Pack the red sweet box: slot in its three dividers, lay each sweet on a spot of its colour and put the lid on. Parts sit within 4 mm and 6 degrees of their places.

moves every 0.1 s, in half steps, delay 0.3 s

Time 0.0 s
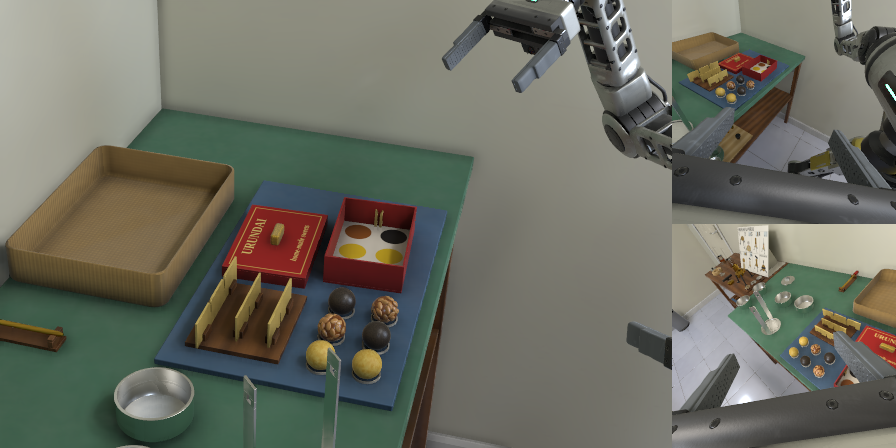C532 R549625548436549441437512577110e618661593 L587640440479541589598508519110e627670350

hold
R500494500 L500494500
R500482500e500482500 L500482500e500482500
R500466500e500466500 L500466500e502466501
R500454500e500454500 L500454500e498454499
R500450500e497450501 L500448500e492452499
R500454500e499454502 L500454500e496456499
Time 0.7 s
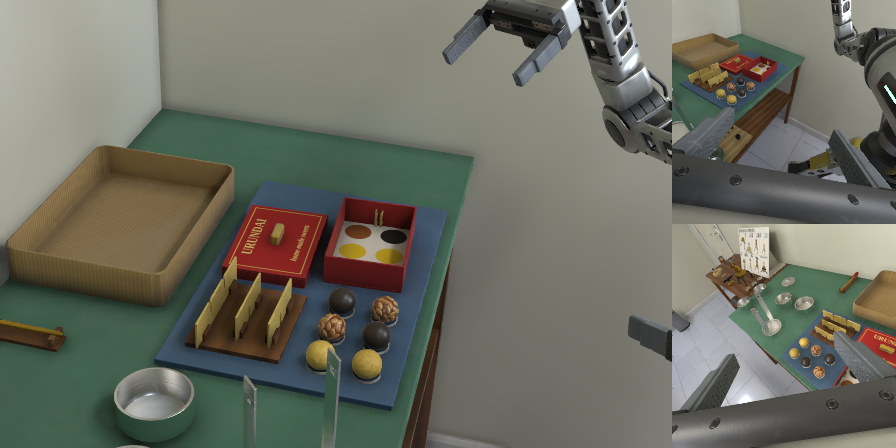C532 R549621548436549441437512577110e618656593 L587636440479541589598508519110e626666350

R500462500e500462500 L500462500e502462501
R500466500e501466498 L500466500e506464500
R500474500e503474497 L500474500e510470501
hold
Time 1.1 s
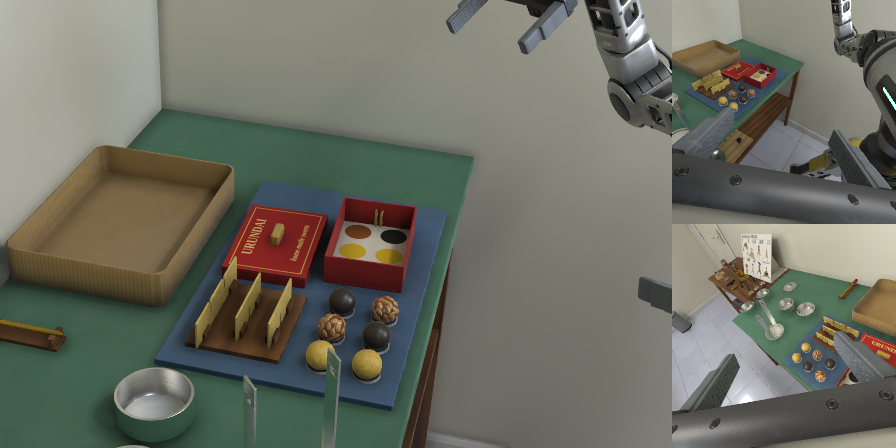C532 R549611548436549441437512577110e618646594 L587626440479541589598508519110e625656350

hold
hold
hold
hold
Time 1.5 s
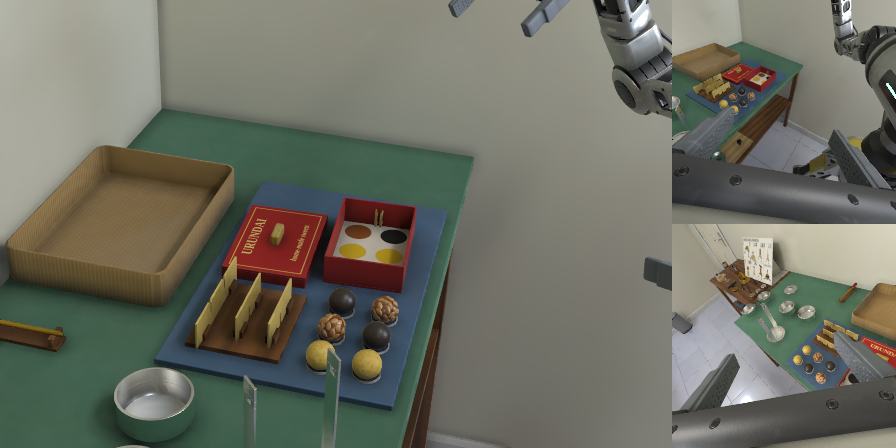C532 R549608548436549441437512577110e618643593 L587623440479541589598508519110e627653350

B500500501
B503500508
B507500521
B512500535
R497500497 B516501547
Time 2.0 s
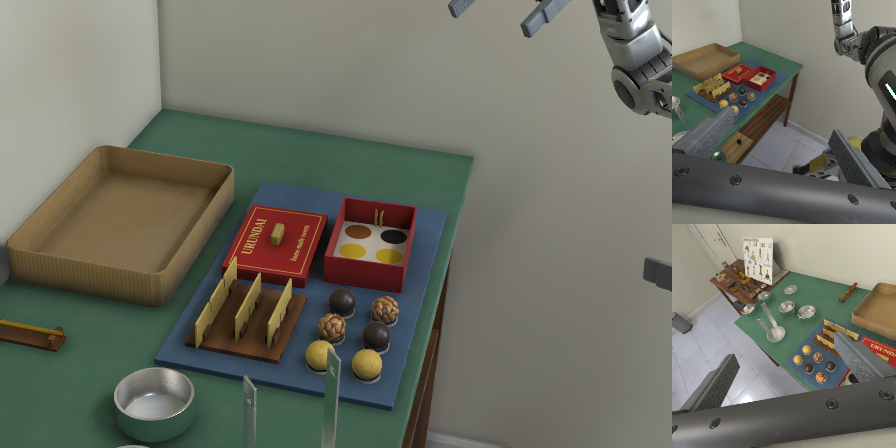C532 R549607548437549440437512577110e617643593 L587622439479541589598508519110e627653350

L501500498 B519501557
R499500497 B521501564
B523501569
B524502572
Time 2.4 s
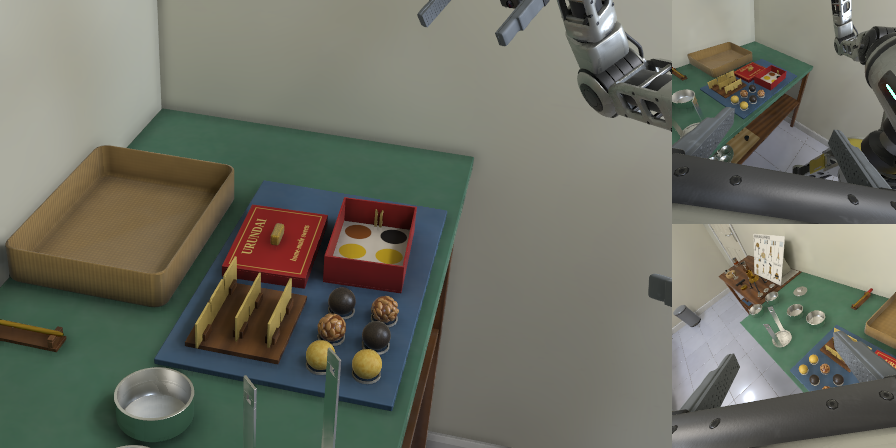C532 R534607534444549433428512569110e594643586 L586622431468541586595508531110e638653346

R499500497 B524502572
B523502569
B521501562
B518501554
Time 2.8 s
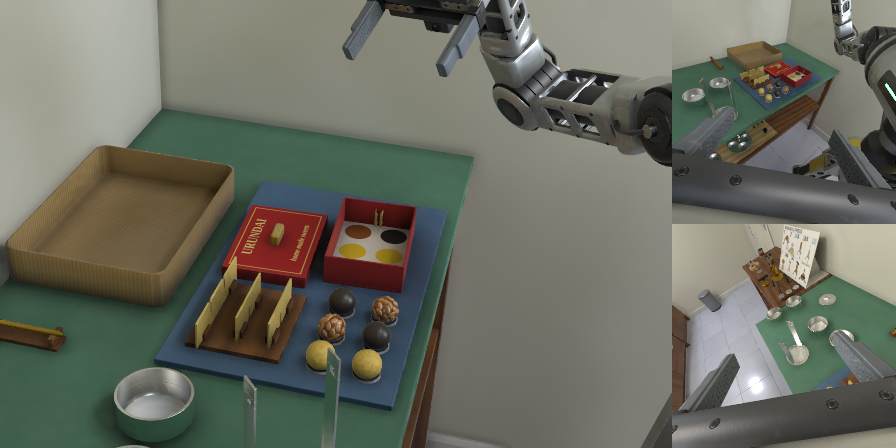C532 R513607504460549423415512551110e560642567 L586622415451541577586508551110e655653343

R501498503 B514501544
B510500531
B506500517
R501500504
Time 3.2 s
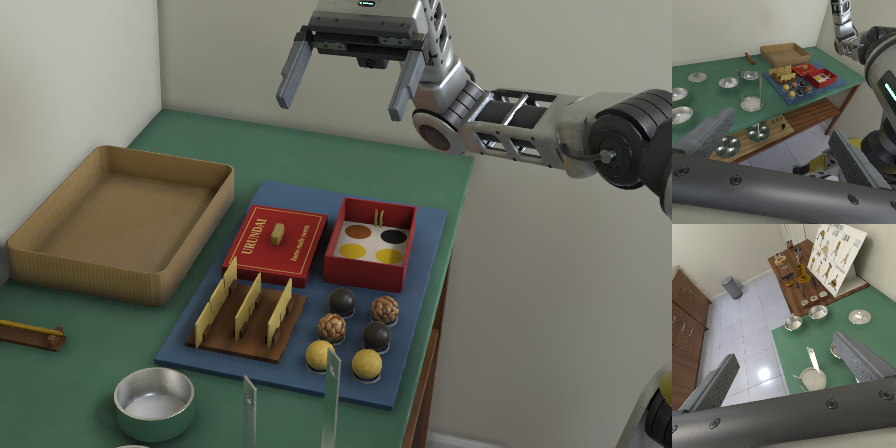C532 R501608475475549417407512535110e537642548 L589622401437541566575508566110e669653344

R501500504 L499500502
hold
hold
hold
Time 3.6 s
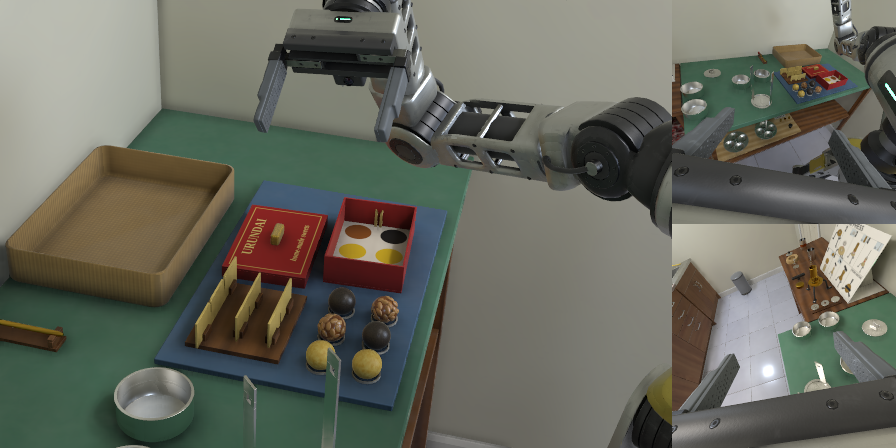C532 R499607468479549416406512531110e533643544 L590622398435541564572508569110e671653344

hold
hold
R493520521506500500460
R486540542511498498460
R478556558516498497460
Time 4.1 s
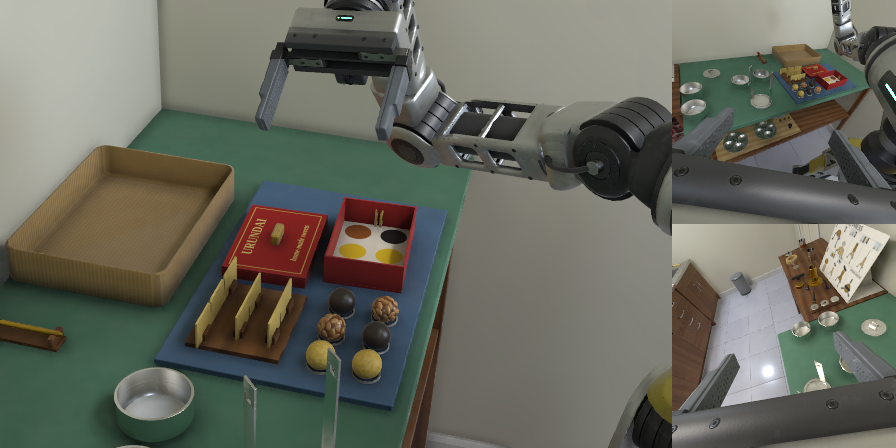C532 R499607469478549416406512531110e533643544 L590622398435541564572508569110e671653344

R474564569520498498460
R474570574522496497468e524520510
R474570576522496497500e535504527
R472570575522498497500e541492535
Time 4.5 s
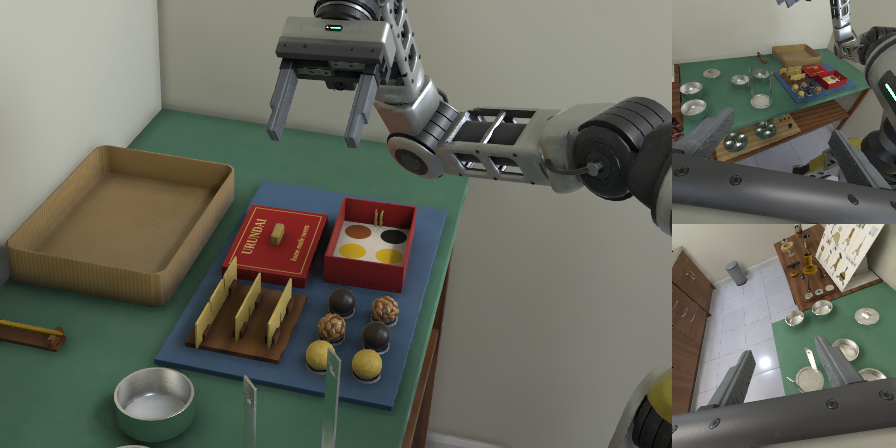C532 R495617479480557420405510531047e536649544 L590622398435541564572508569110e671653344

R474568574522498497500e543484536
R474568574522498499500e541478535
R472568575522498499500e537472534
R472568575522498497500e527476524
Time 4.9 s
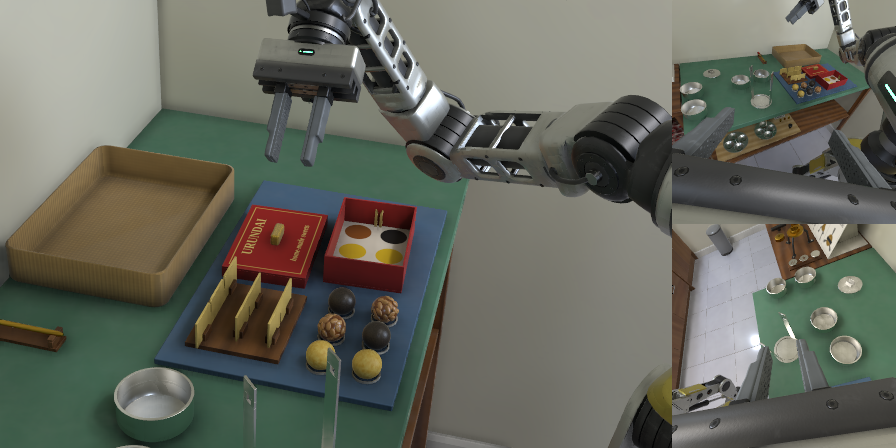C532 R490633496484570430405508530030e544648550 L590622398435541564572508569110e671653344

R474568574522498497500e514482513
R474570574522498497500
R474570576522496497500
R472568575522496499500
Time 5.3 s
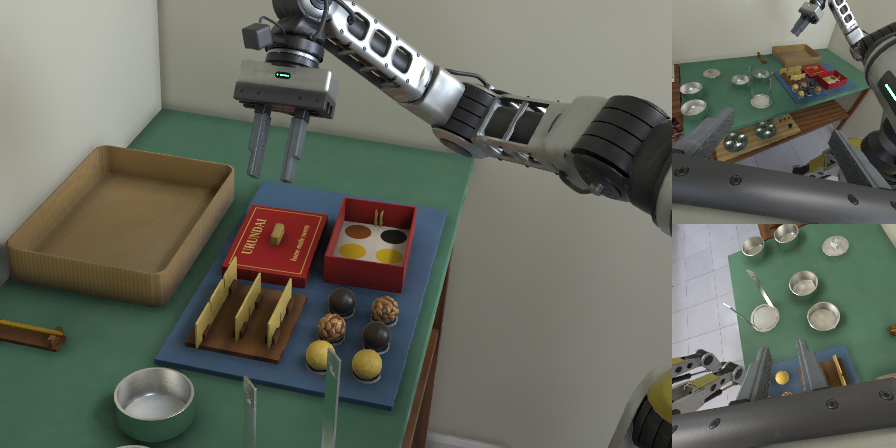C532 R484648513487581442404505529030e551643556 L590622398435541564572508569110e671653344

R472568573522498499500
R473570571522498497500
R476576564522498497500
R478586545517498500500
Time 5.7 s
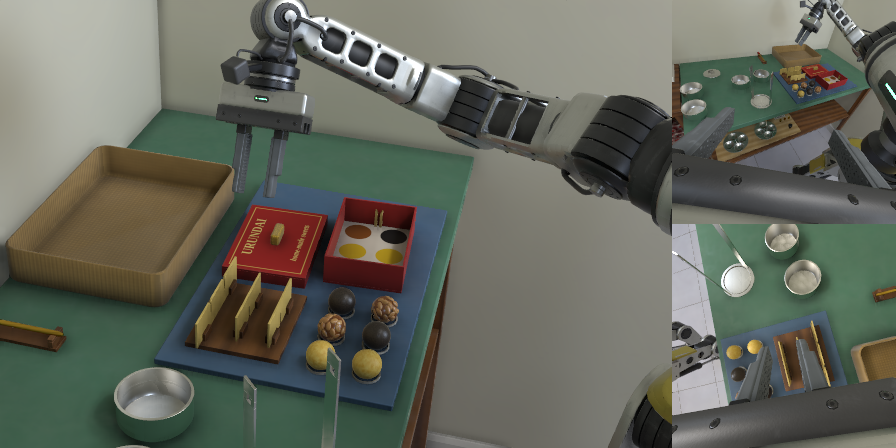C532 R478663529490589456404502527030e550641556 L590622398435541564572508569110e671653344

R481590525513498500500
R485576505506500500500
R492556493
R498530493
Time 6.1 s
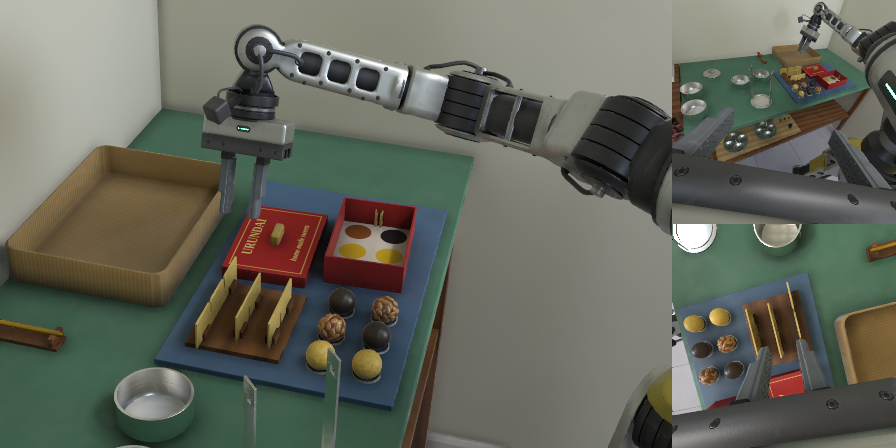C532 R473681541492595468403501525030e548640556 L590622398435541564572508569110e671653344

hold
hold
hold
hold
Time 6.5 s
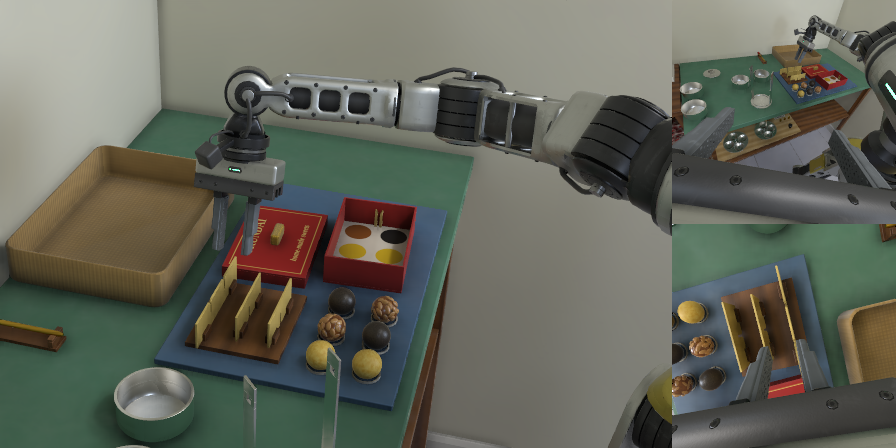C532 R472692541492595470403500525030e548642555 L590622398435541564572508569110e671653344

R491510488
R482520479500498500500
R479524476500496500500
R482520479
R491510488
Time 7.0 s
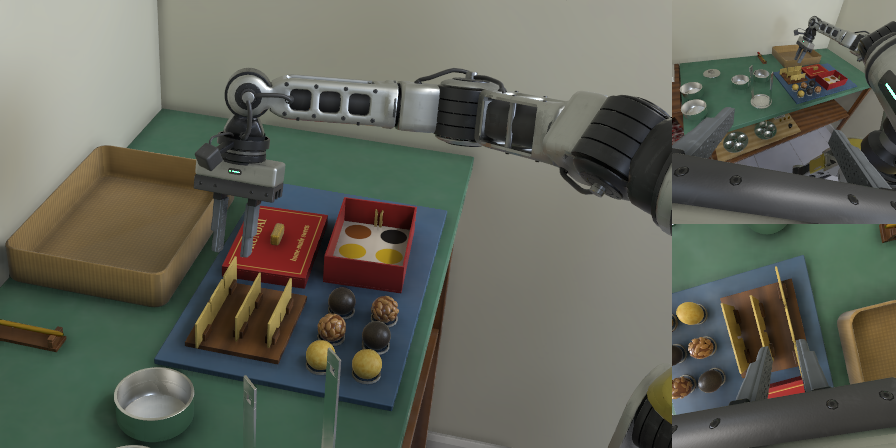C532 R470693539492595470403500525030e546641554 L590622398435541564572508569110e671653344

R497502497
hold
hold
R499522496
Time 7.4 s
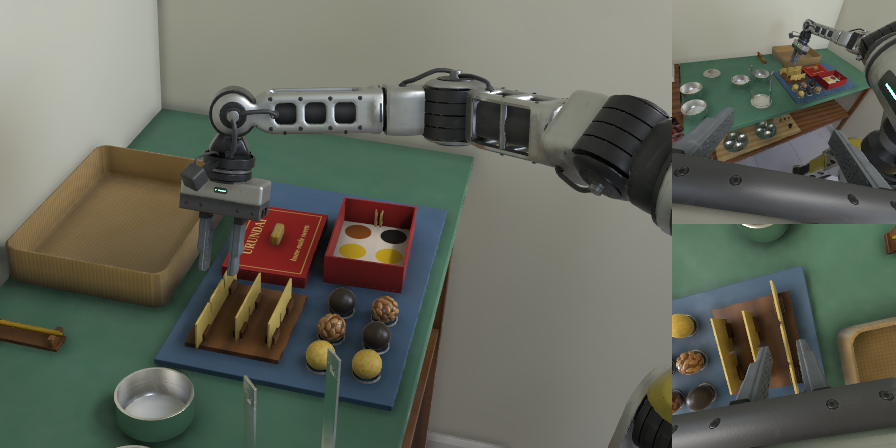C532 R467697536493595470403500523030e543640553 L590622398435541564572508569110e671653344

R498542489500498500500
R496546486
R496540486
R498524493
hold
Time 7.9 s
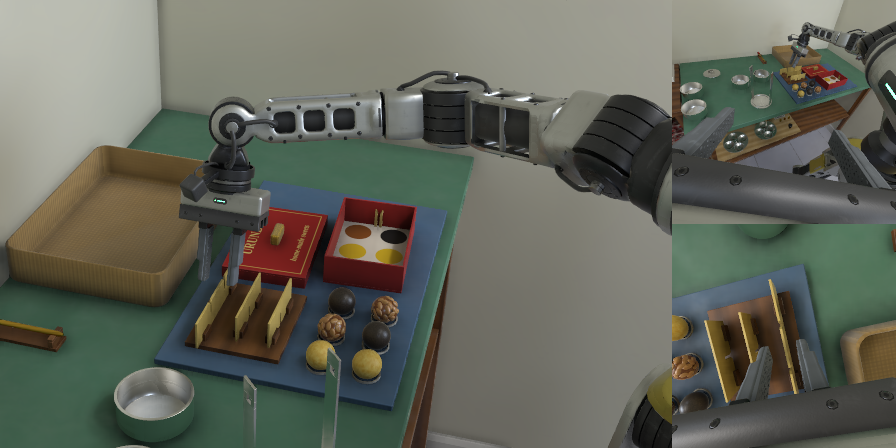C532 R467702534493595470403500522030e542641552 L590622398435541564572508569110e671653344

hold
R500500500500500500470
hold
hold
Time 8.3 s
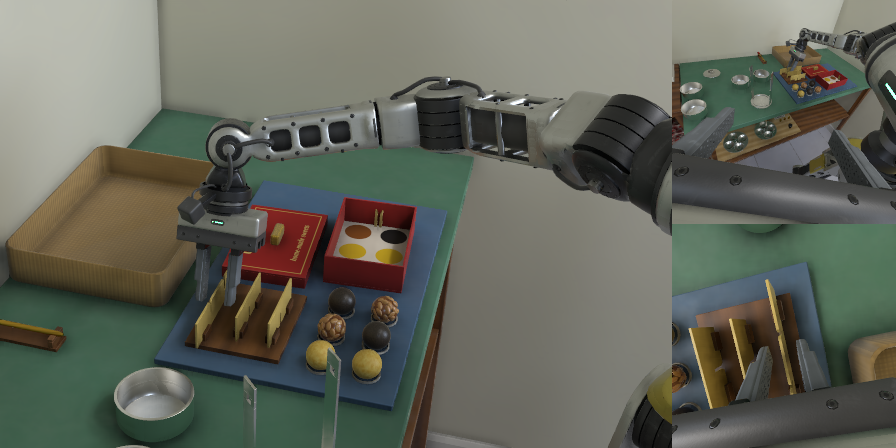C532 R466707533493595470403500523030e541642551 L590622398435541564572508569110e671653344

hold
hold
hold
R500476500
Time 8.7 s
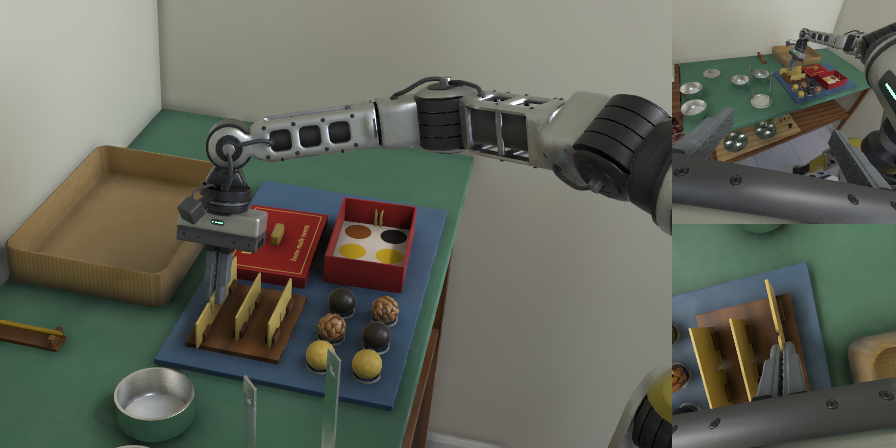C532 R467707533493595470403500523002e541642551 L590622398435541564572508569110e671653344

R502452501
R514432509500498500500
R527424520
R551448541500498500500
R574478560501496498500
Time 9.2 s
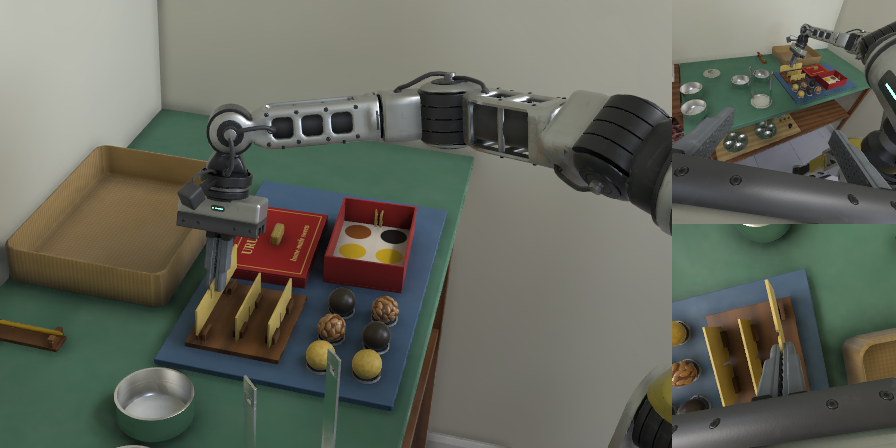C532 R468697534493595470402500522002e543640553 L590622398435541564572508569110e671653344

R586496570
R588502571500498500500
R588506569500498500500
R586506568
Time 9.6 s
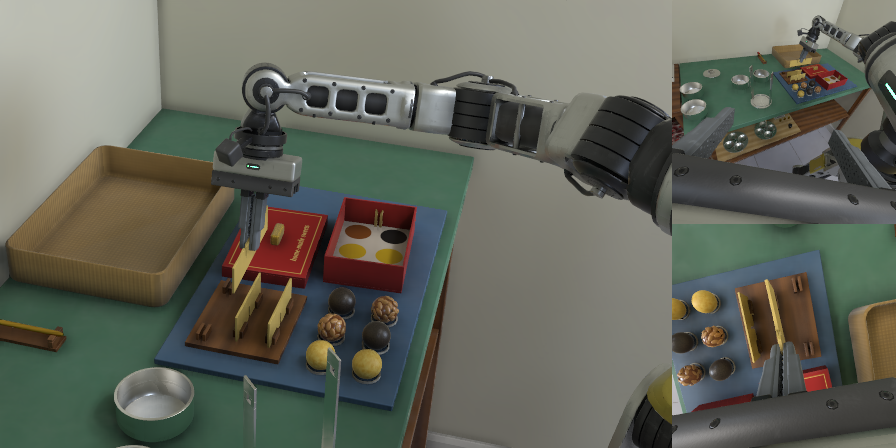C532 R482690545494595470402500520002e557645558 L590622398435541564572508569110e671653344

R584504569501496498500
R584502568e564506503
R586502568500498500500
R581506566500498500500e554508498
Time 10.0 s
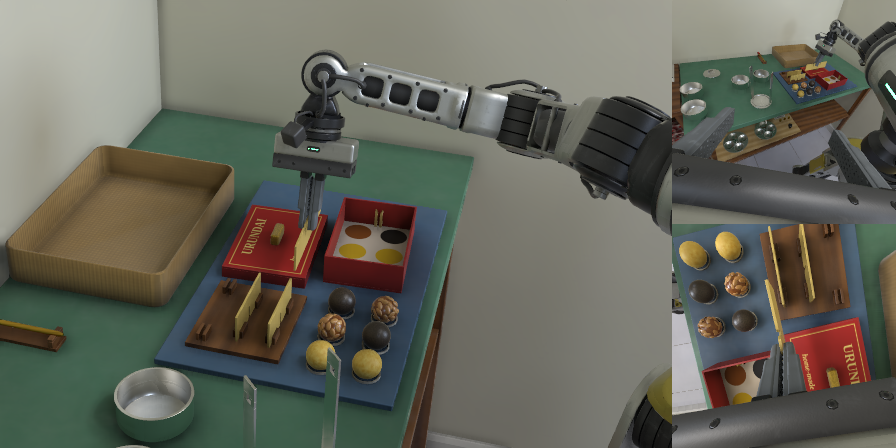C532 R502691561494595470402500518002e575647561 L590622398435541564572508569110e671653344

R561518549e533520490
R537530528e516520491
R514522513e506510496
R503508503
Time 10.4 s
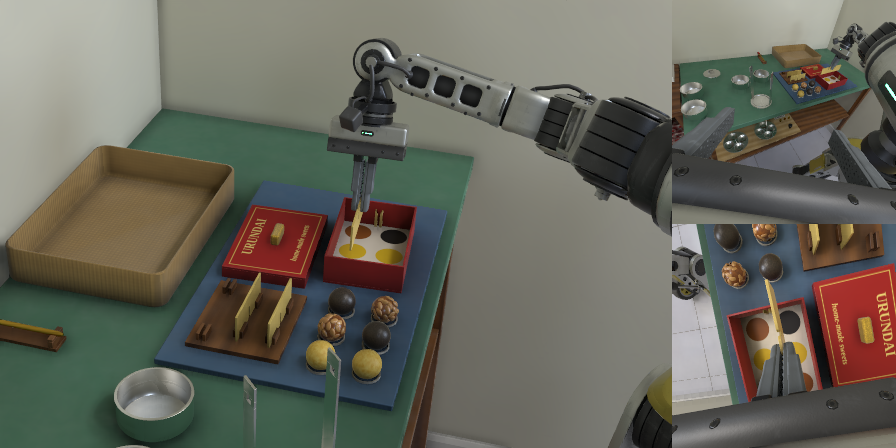C532 R519692574494595470401499517002e586650560 L590622398435541564572508569110e671653344

hold
hold
R500500500
hold
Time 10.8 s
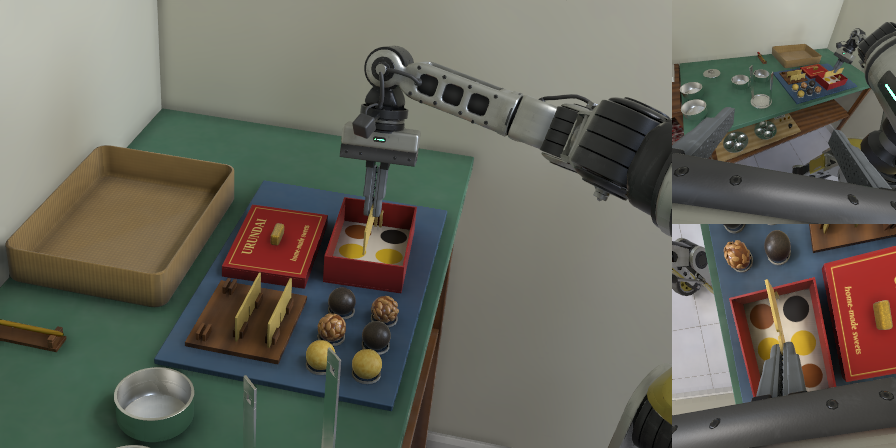C532 R521695576494595470401500517002e587652559 L590622398435541564572508569110e671653344

hold
R503506499
R503512497501500498500
R503522499
R500532500
R500538500
R500538500
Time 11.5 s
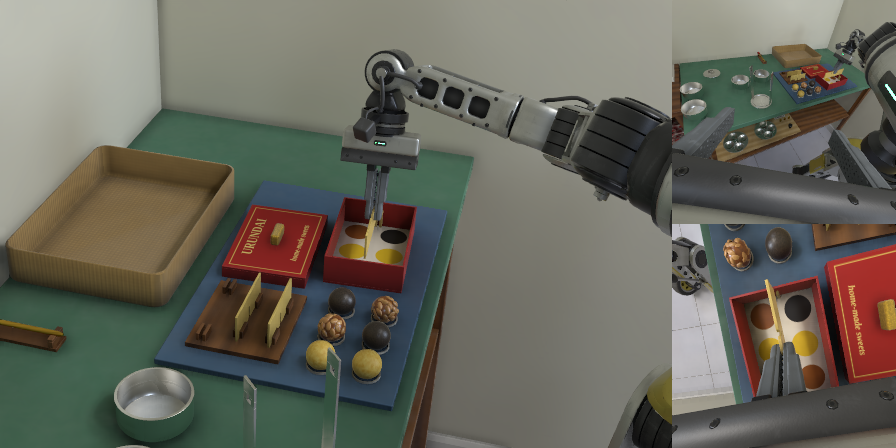C532 R521698575495595470401501517002e588652559 L590622398435541564572508569110e671653344

R500532500
R500526500
R500516500
hold
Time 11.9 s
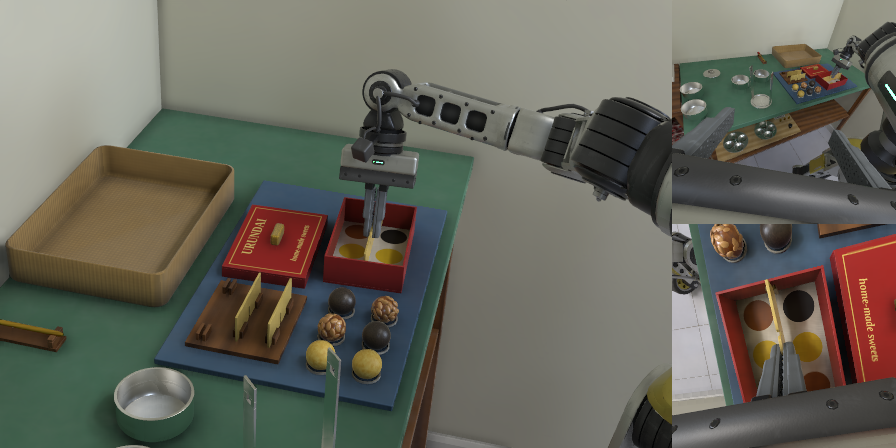C532 R521706575495595470401501517002e587655557 L590622398435541564572508569110e671653344

hold
R500502500500500500516
hold
hold
hold
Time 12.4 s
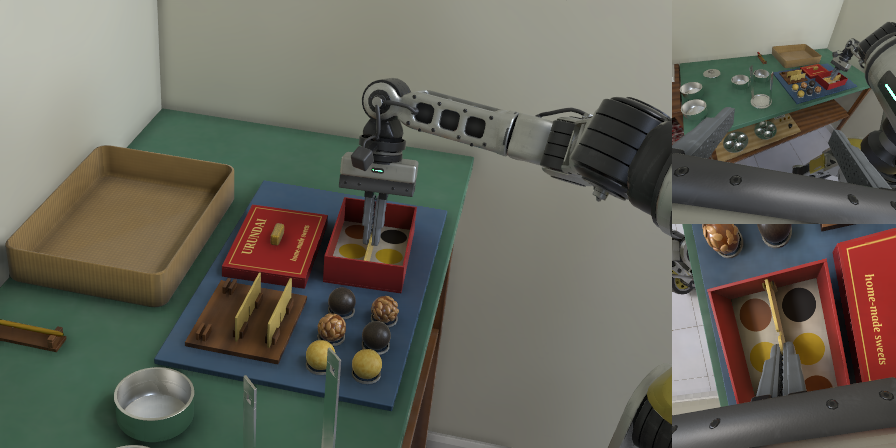C532 R521708575495595470401500517002e587655557 L590622398435541564572508569110e671653344

R501486503
R503466510
R493448508
R475438493500502500500e480484508
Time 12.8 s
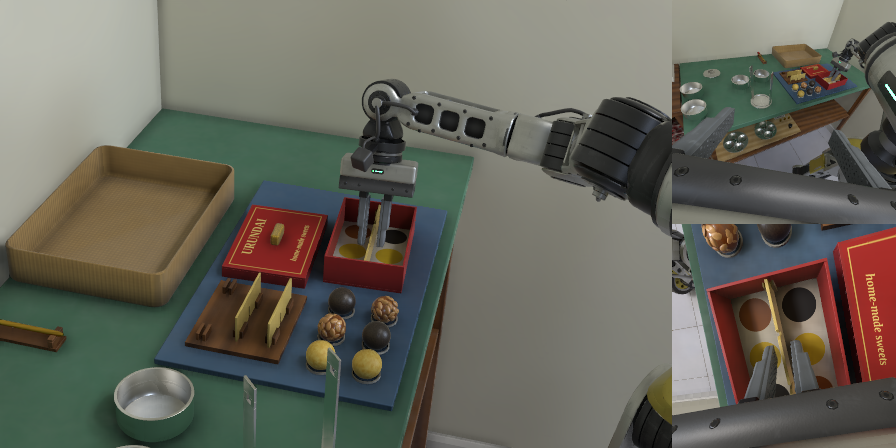C532 R521708575495595470401500517018e587655557 L590622398435541564572508569110e671653344

R453448471500504500512
R436476448
R426494432500502500500
R423498429
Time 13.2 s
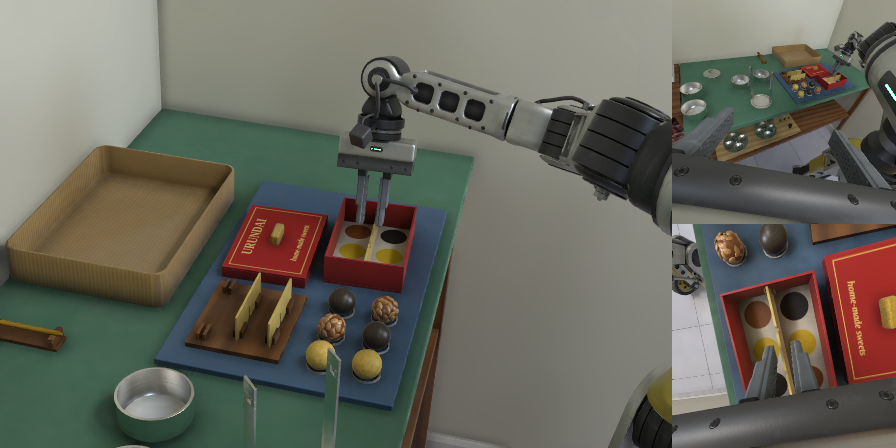C532 R518696575495595470402500518018e584651559 L590622398435541564572508569110e671652344

R425496429500504500500
R425496429e440506490
R425498429
R424498431499502502500
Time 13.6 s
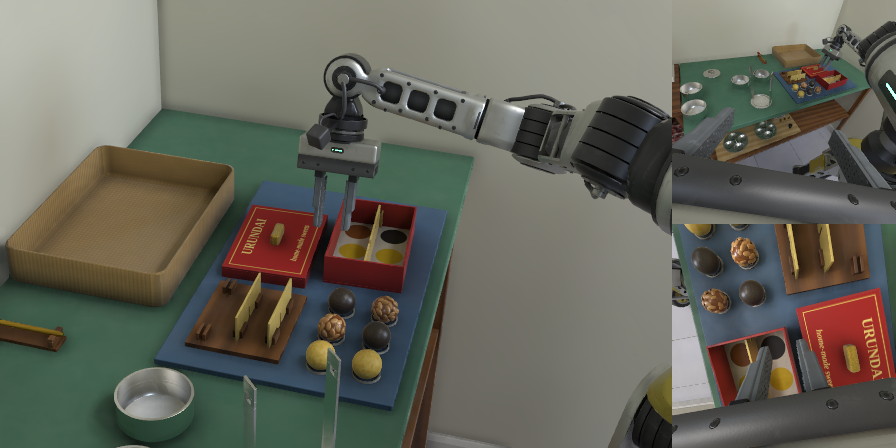C532 R501694561494595470402500520030e572652558 L590622398435541564572508569110e671653344

R436504440499504502500
R456516455
R476518472
R491510488
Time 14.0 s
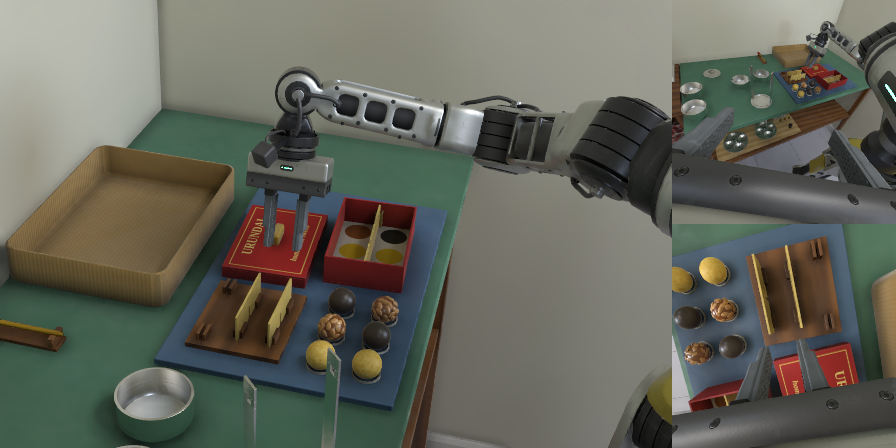C532 R485694545493595471402500522030e558651556 L590622398435541564572508569110e671653344

hold
hold
hold
hold
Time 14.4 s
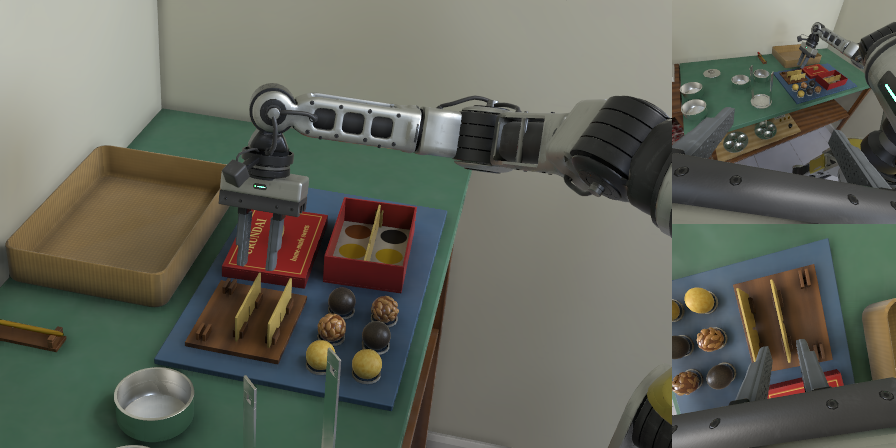C532 R480697540493595470403500523030e556651555 L590622398435541564572508569110e671653344

R498522495
R496542488
R496546486
R498540487
R499524491
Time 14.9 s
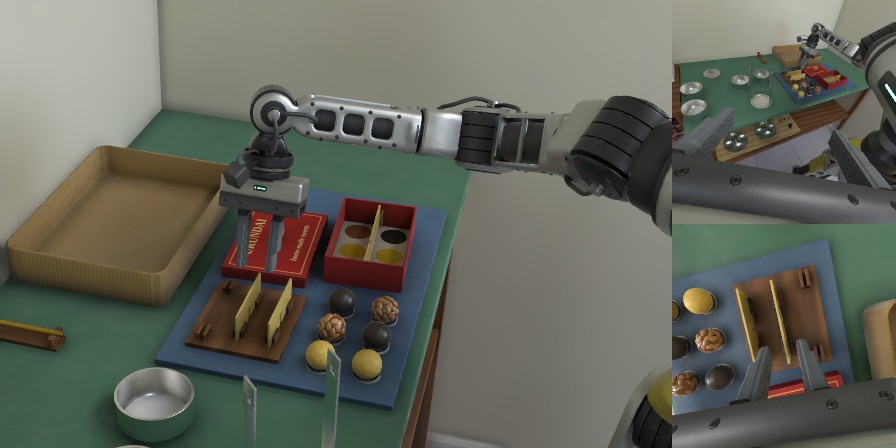C532 R480700539493595470403500523030e555652554 L590622398435541564572508569110e671653344

hold
hold
R502500501500500500470
R502500501
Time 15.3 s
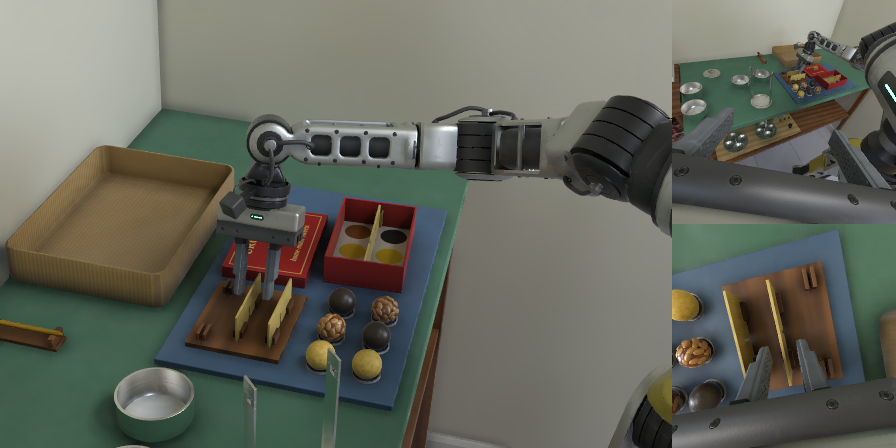C532 R479707537493595470403500523030e555654553 L590622398435541564572508569110e671653344

hold
hold
hold
hold
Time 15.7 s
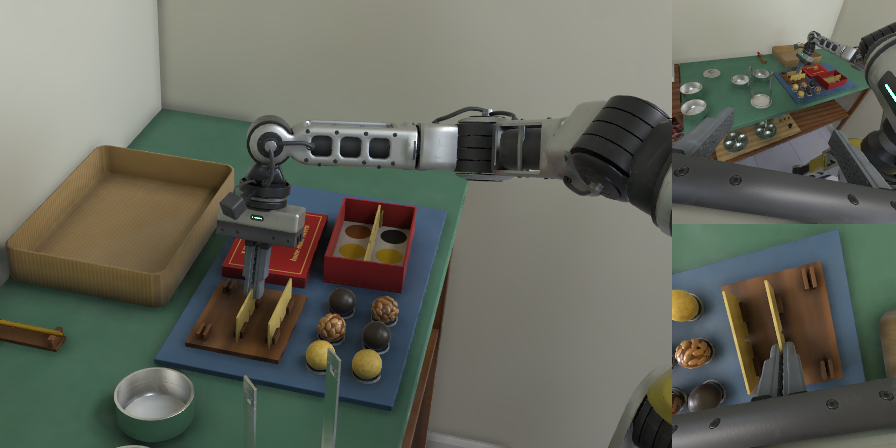C532 R479707537493595470403500523002e555654553 L590622398435541564572508569110e671653344

R500478500500502500500
R500456500500508500500
R499444502500520500500
R502442505500530500500
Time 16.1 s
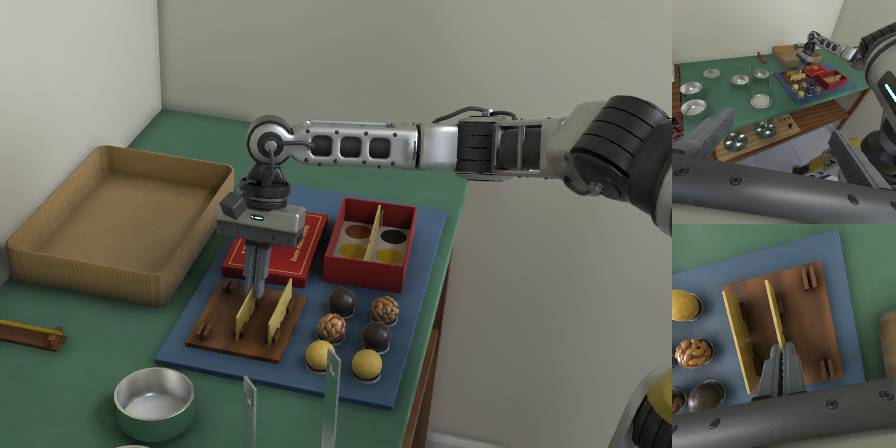C532 R479706537493595470403500523002e556653554 L590622398435541564572508569110e671653344

R510450514500536500500
R522464522498538499500
R532480530498538499500e542520502
R539492539501536498500e549522500
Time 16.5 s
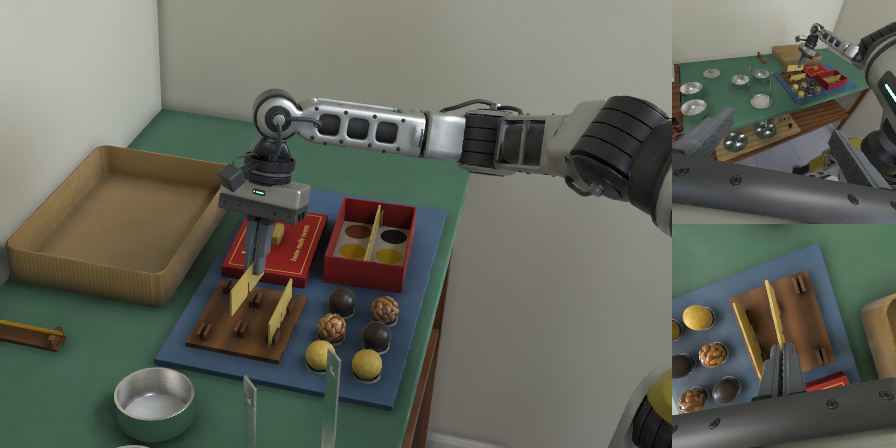C532 R480694538487595472408499539002e559652555 L590622398435541564572508569110e671653344

R544498543501536498500
R547502546500536500500
R549502549500538500500
R547502546500538500500
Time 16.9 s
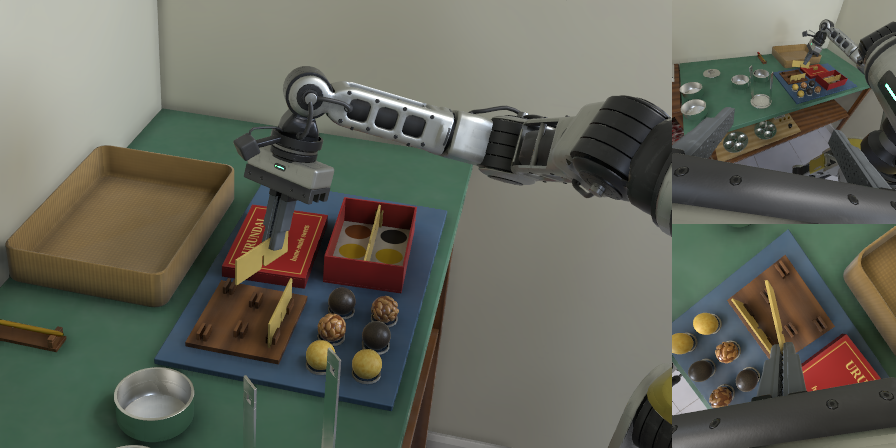C532 R487690545480595476423500564002e570657556 L590622398435541564572508569110e671653344

R549502547500536500500
R549502547500536500500
R549502549501536498500
R547502546501536498500e543512487
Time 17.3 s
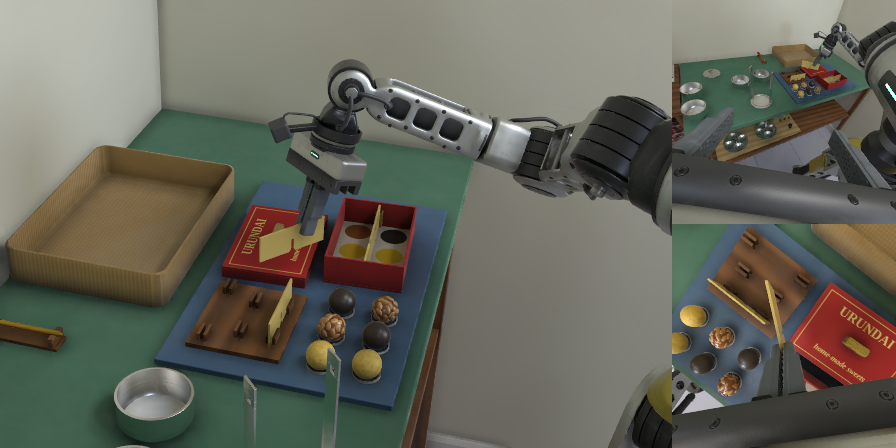C532 R498690556474595483445500584002e582660555 L590622398435541564572508569110e671653344

R549502547500538500500
R549502547500538500500
R549502549500536500500
R549502547500536500500
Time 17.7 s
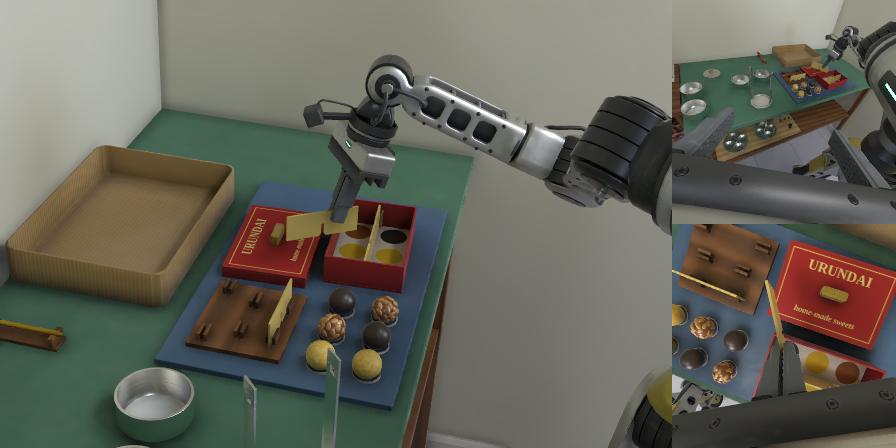C532 R509691566471595491471500596002e593662552 L590622398435541564572508569110e671653344

R551504548501536498500
R548506544500536500500e526508486
R535516533500526500500
R521526520500516500500
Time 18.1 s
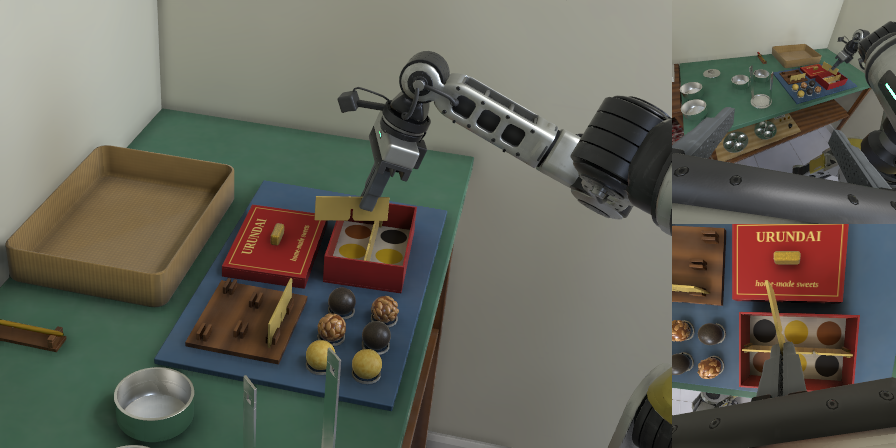C532 R521691577469595500499500600002e601663549 L590622398435541564572508569110e671653344

R509520510
R503508503
hold
hold
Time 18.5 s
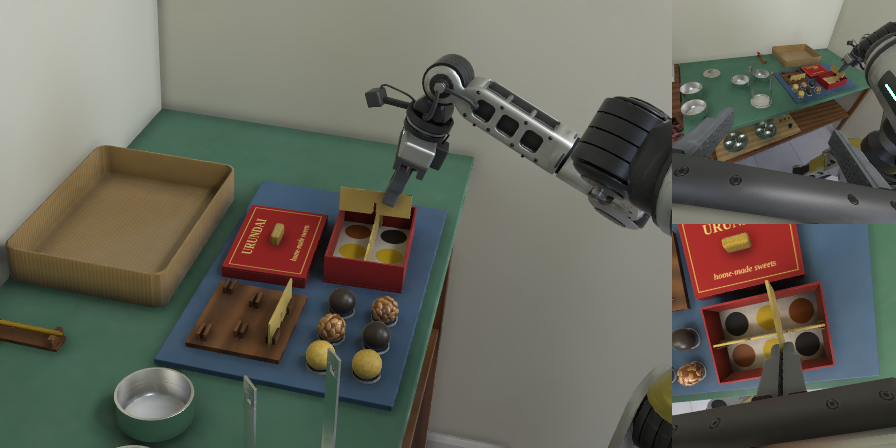C532 R528695583470595505517500599002e604665546 L590622398435541564572508569110e671653344

R500508500501500498500
R500516500
R498526499
R500532500
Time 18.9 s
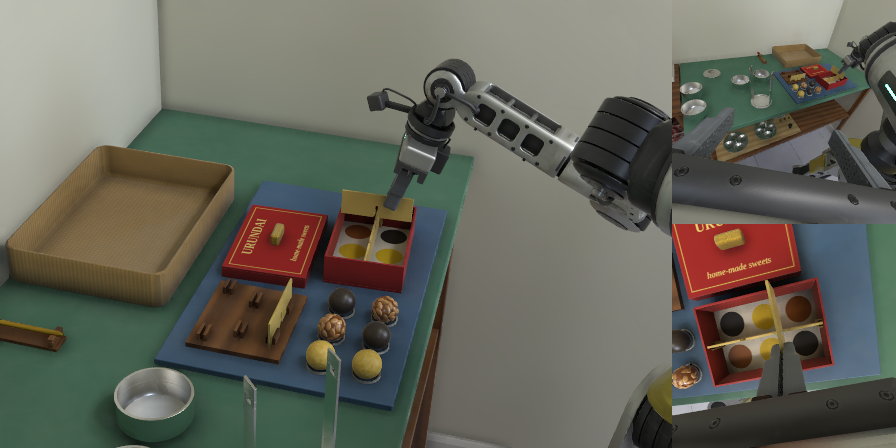C532 R528696584470595505517500599002e604665546 L590622398435541564572508569110e671653344

R499534502
R500536500
R500532500
R500526500
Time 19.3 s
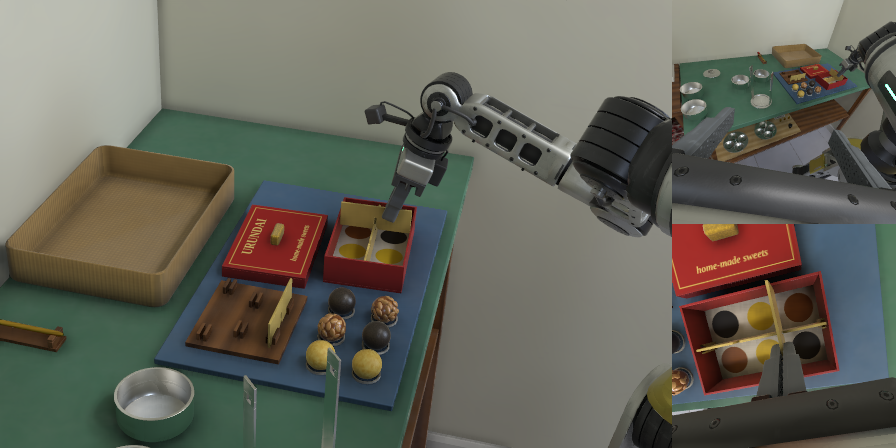C532 R528703584470595505517500599002e604667545 L590622398435541564572508569110e671653344

R500514500
hold
hold
hold
